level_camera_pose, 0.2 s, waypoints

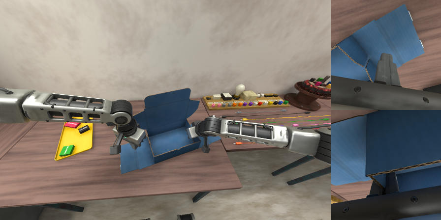R 142 511 353, -16 87 47, -95 0 -33, 2. L -133 444 237, 0 100 1, -91 -1 41, 0. Base. Camera 537, 0 69 72, 100 0 0
R535628338484587547405500467002 L467611309500600501409499541000 B500500500

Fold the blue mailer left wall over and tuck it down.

R536629338483587547406500467000 L462614308500600500403500525000
